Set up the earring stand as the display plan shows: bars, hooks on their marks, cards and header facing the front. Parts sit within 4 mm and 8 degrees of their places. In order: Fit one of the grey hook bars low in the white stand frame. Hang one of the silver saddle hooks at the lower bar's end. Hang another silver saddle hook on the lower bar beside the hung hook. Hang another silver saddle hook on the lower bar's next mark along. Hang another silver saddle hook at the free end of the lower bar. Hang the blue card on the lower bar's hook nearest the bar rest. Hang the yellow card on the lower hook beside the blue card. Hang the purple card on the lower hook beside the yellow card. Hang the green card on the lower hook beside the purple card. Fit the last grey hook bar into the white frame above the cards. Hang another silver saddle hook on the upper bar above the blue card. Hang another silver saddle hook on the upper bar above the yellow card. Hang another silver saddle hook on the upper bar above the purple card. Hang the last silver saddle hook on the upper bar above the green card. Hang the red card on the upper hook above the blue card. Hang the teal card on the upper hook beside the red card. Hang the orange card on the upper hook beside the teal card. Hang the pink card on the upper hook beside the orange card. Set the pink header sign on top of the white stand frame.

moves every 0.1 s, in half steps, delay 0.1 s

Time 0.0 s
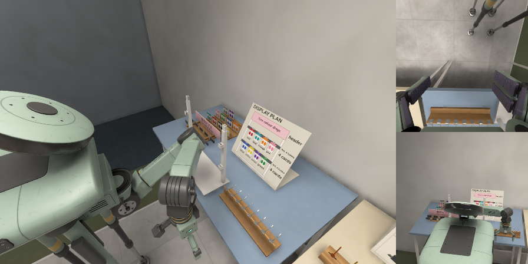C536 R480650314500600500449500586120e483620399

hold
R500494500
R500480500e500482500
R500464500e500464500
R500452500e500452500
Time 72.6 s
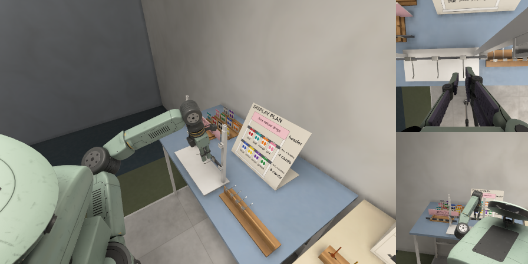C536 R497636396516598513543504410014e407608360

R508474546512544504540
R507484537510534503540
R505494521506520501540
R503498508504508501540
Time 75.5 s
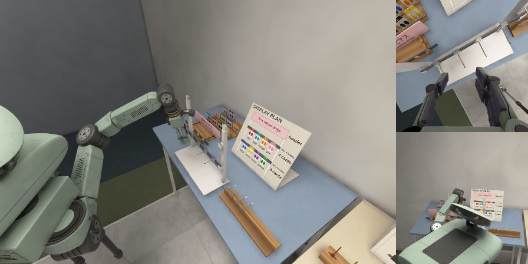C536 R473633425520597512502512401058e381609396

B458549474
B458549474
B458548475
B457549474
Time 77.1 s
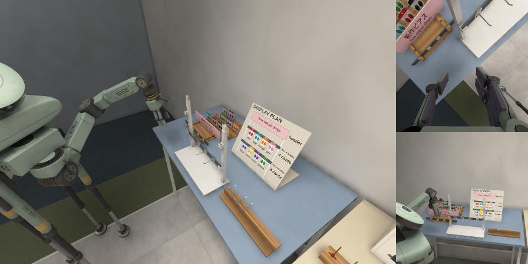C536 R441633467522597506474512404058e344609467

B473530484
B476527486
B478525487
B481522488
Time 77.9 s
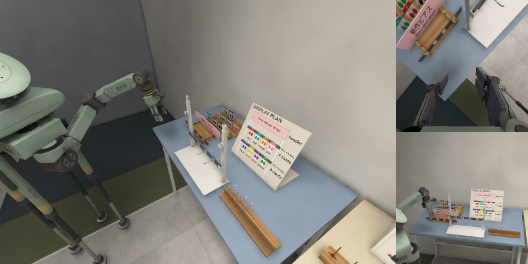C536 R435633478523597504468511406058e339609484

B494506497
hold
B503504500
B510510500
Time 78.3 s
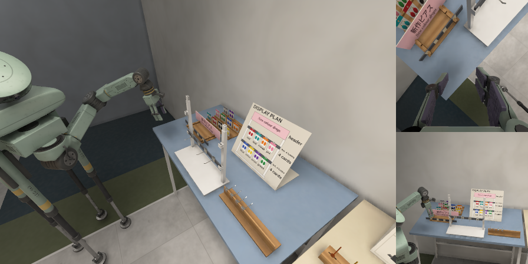C536 R434632479523597504467512406058e338609487

B516519499
B522527499
B527533500
B531537500
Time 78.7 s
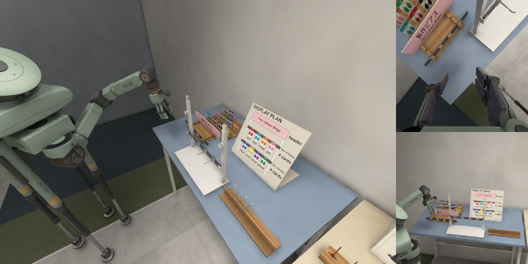C536 R446632485523597504467512406058e349609493

B533540500
B534541500
B535542500
B532539500
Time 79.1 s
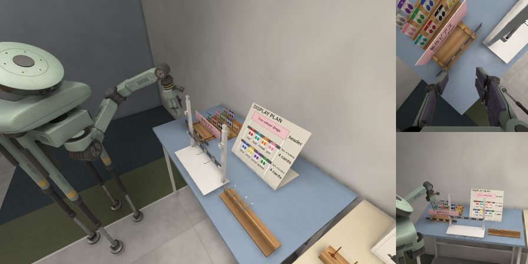C536 R465633496523597504467511406058e369609504

B529535500
B525530500
B520524500
B514517500
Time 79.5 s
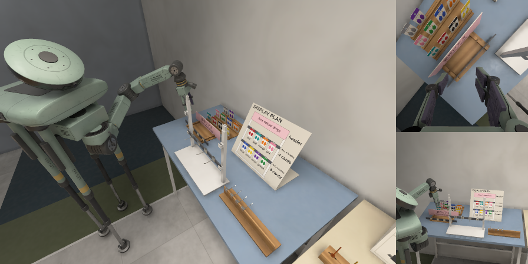C536 R480633505523597504467511406058e383609512

B507508500
hold
hold
hold
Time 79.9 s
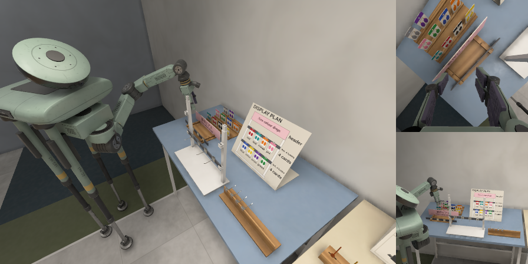C536 R482633506523597504467511406058e386609513

hold
hold
hold
R510504501502504500500
R524510501504512499500
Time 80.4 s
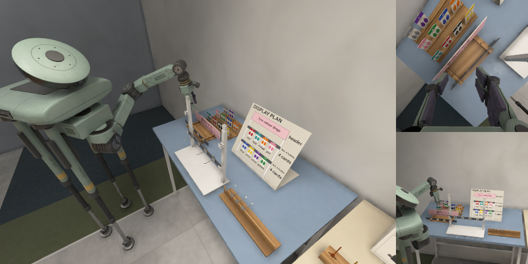C536 R482633506523597504466512407058e386609513

R534514503510526499500
R540514502518542499500
R540514502525554497500
R542516500527562498500
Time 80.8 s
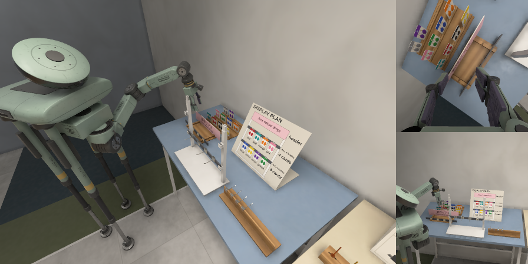C536 R489635506525597508447520417058e390610513

R542516500528562500500
R547518497528564500500
R549522495530564500500
R551524493530562500500
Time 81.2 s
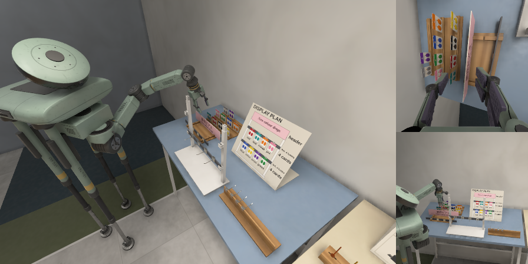C536 R498639506530595514418533454058e396612512

R553522493532562501500
R553522495532562502500
R553518497534562503500
R549516497534562503500
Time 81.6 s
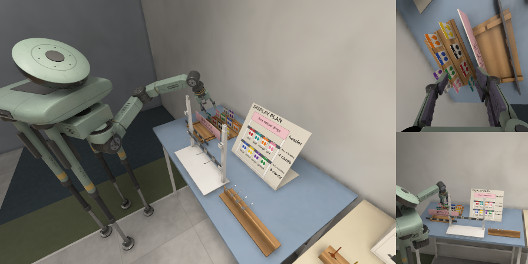C536 R509644505536591520407536501058e402614510

R549514497536562505500
R545516498536558505500
R547518497538560505500
R545522496536558505500
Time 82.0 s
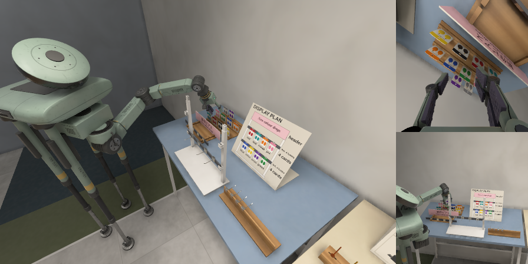C536 R519647505542587526416527548058e407615508

R547530497537558507500
R547538499535554507500
R546548502527544506500
R543552508520532503500
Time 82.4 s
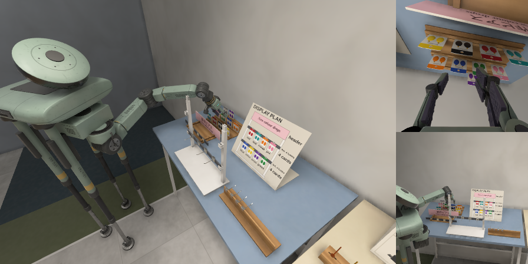C536 R530655504549582529444505583058e412619506

R535548511512516502500
R523534509
R509514505
R502504502
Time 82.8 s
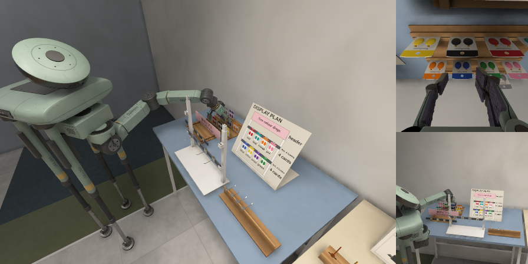C536 R535662506551581529450499587058e416622505

hold
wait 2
R506510503
R511520506
R519532511
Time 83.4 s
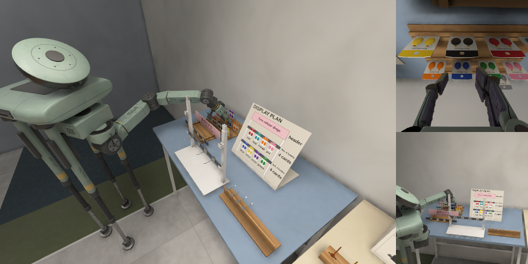C536 R535663506551581529450500587058e416623505

R522536513
R520534513
R515526508
R507514505
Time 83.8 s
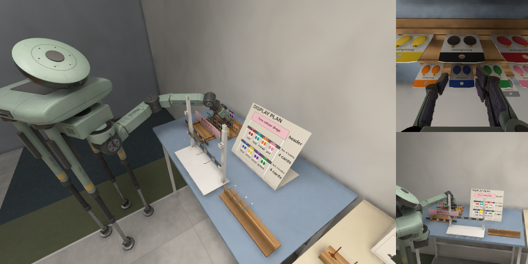C536 R540670509551581529450500587058e420627504

hold
hold
R500498500500500500487
hold
hold
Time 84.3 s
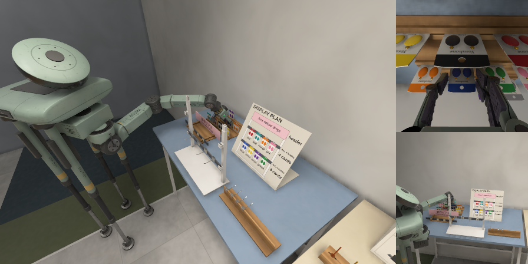C536 R540671509551581529450500587057e420628504

R500500500
hold
hold
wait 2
R500486500
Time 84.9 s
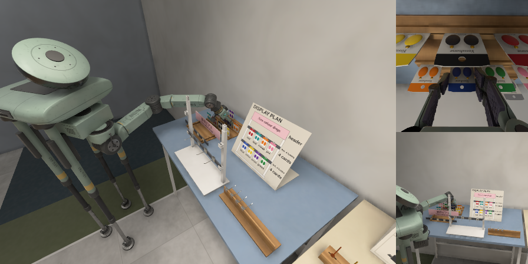C536 R540671509551581529450500587051e420628504

R498468500
R496442497
R492424497
R477418491
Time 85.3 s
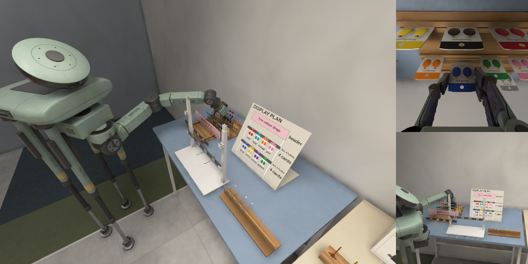C536 R540661509551581529450500587051e420623503

R456424486498502502500e468466512
R428440480498504502500
R405452472495506503500
R391470469497504506500
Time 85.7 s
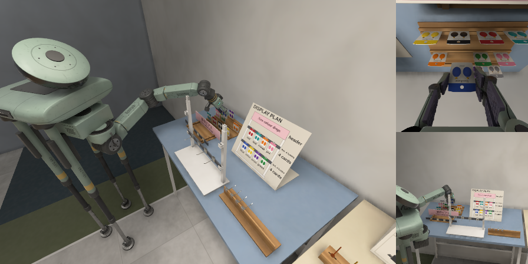C536 R529649506551581528452500588051e413617505

R388484466497504508500
R388498466499504508500
R388508466499504510500
R388516464499504510500
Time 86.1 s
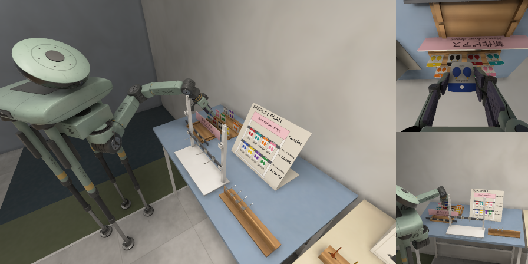C536 R503646498549584526455499589051e391612513

R387522460501502510500
R389526456501502510500
R394528453501502510500
R399534443500502512500
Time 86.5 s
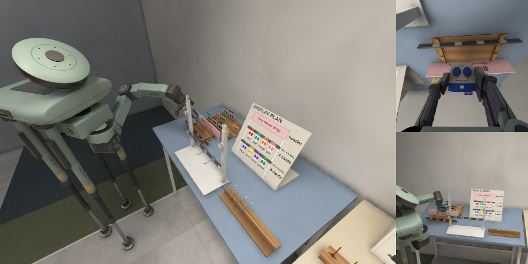C536 R481650489544586526456496590051e375611516

R404536434502500514500
R418536422502500516500e498492498
R430534411502498514500e534512503
R448530398500498512500e561506497
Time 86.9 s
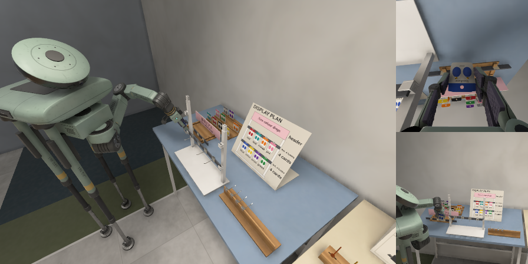C536 R465656476537589527457491590051e371609516

R463522388e575482482
R478512382498496500500e587468472
R489500379497494490500e605488470
R502492387495494481500e606498464
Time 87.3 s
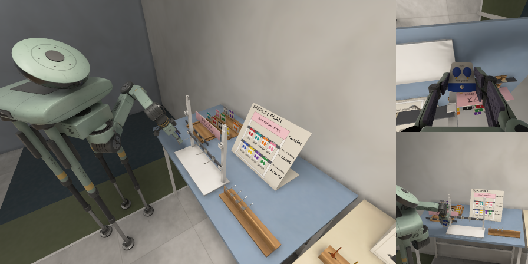C536 R458659454535589529455489588051e385607513

R510488398495494477500e604508464
R516488428495496481500e577506468
R522490461496498487500e543504480
R527494494
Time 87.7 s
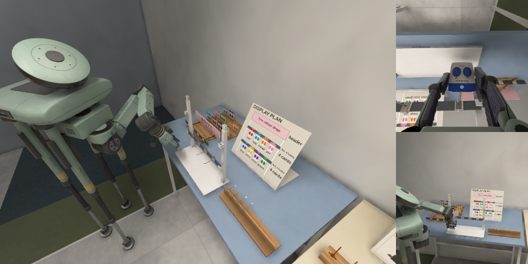C536 R460657436546585528450498587051e405607506

R527498508499500496500
R519502511500500498500
hold
hold
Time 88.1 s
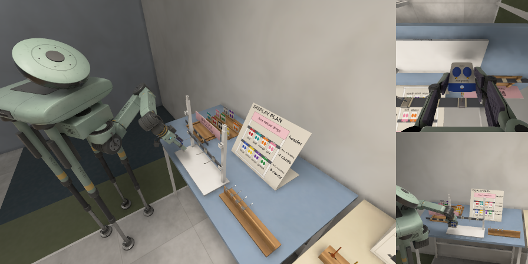C536 R465657436547584527450500587051e407608505

hold
hold
R502498500
R504494501
R506492503
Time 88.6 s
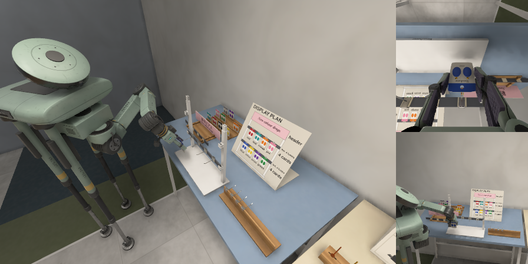C536 R465656437547584528450500587051e407608505

R506492503
R505492505
R506492503
R506492503
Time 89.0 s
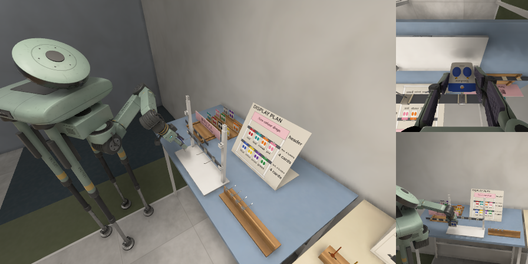C536 R466655437547584528450500587051e406608505

R506492503
R507494505
R509496505
R509500505
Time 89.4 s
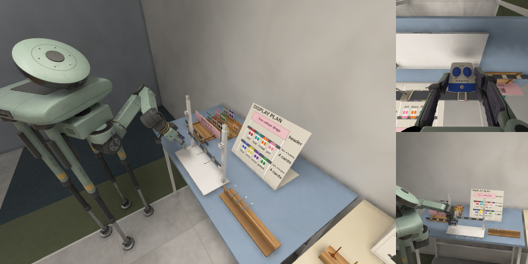C536 R468653438547584528450500587051e406607505

R509504505
R509506505
R509506505
R509504505
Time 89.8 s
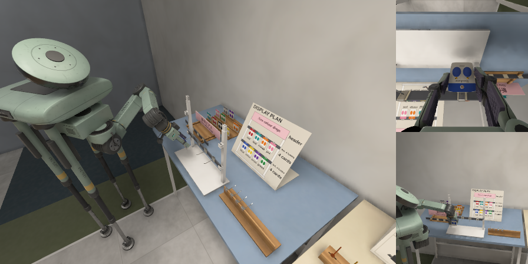C536 R470654439547584527450500587051e406608506

R509502505
R511500506
R511500506
R509500505
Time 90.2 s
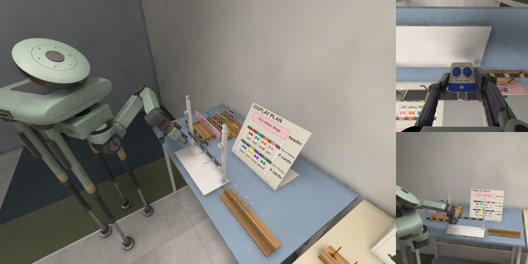C536 R472655440547584528450500587051e406609506

R509502505
R511502506
R511500506
hold
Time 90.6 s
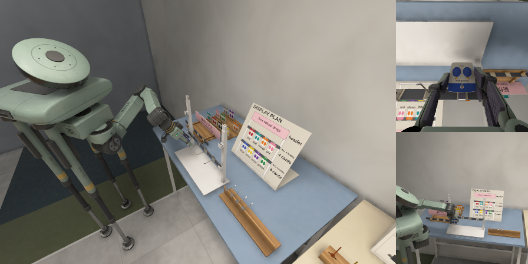C536 R474655442547584528450500587051e406609506

R502500502
hold
hold
R500500500500500502510
R500500500500498502507
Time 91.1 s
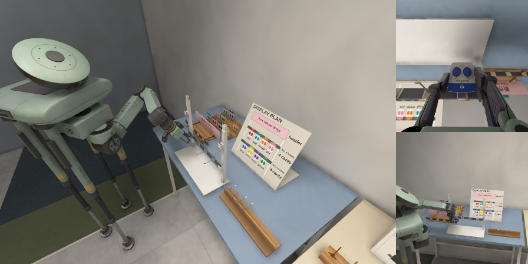C536 R474655442547584528450500587051e406609506

hold
hold
R498498498
R493488495
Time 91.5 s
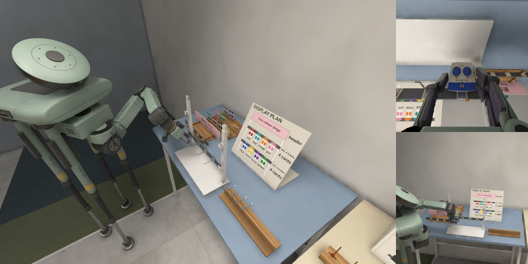C536 R474655442546584528450499586058e406609506

R487476492
R478460487
R474452484
R482450483498502500500
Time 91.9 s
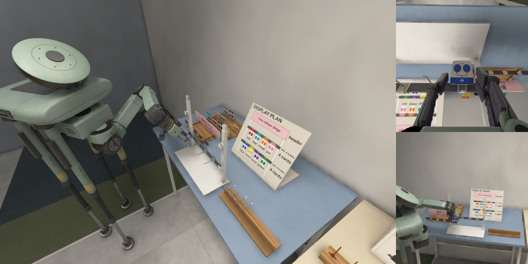C536 R471649440547584528450499586058e406607505

R500456488496502501500e515504496
R533456493491502505500e529514492
R567452497487502506500e534512487
R588450504487502508500
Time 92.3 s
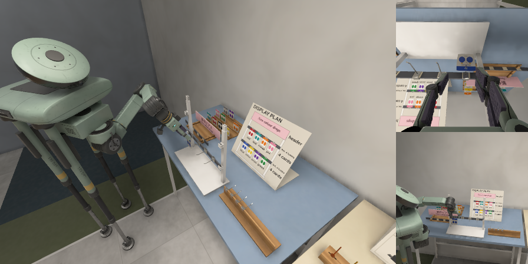C536 R474639437545586523451502587058e408606504

R595452513489500509500
R597456526491498509500
R598458538491496509500
R589464553491496507500
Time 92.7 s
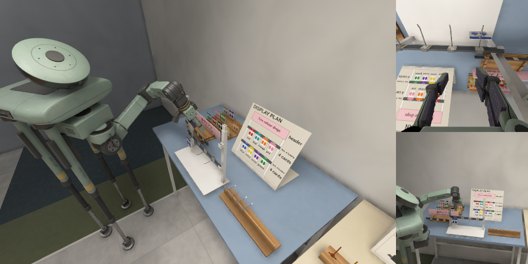C536 R496629442538591515450506586058e418605497

R581472568491496507500
R571484585489496507500
R564498594489496507500
R555514597491498505500
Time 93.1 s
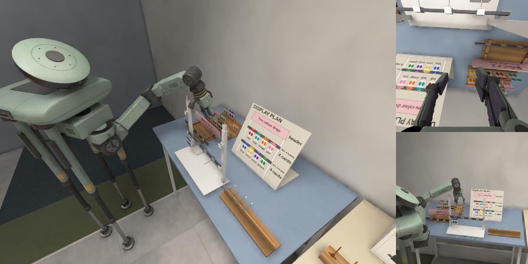C536 R511625458531595509447510584058e422607494

R551530594495500503500
R547554583501502504500
R545576571508504503500
R539594550512504502500
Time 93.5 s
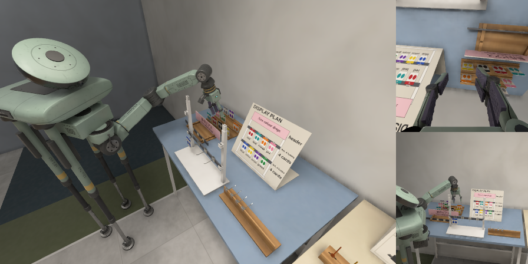C536 R521634475528596507448509585058e425613495

R535602537516504500500
R531602523514504500500
R528596516510504499500
R521574511506502499500
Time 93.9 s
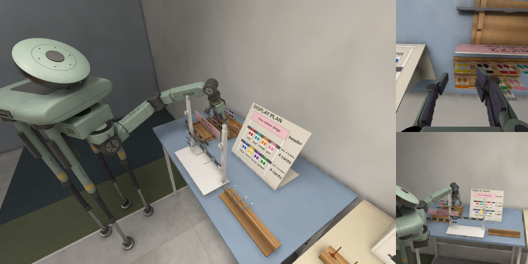C536 R527655481527595515450501587058e427621496

R513546508
R505520505
hold
hold
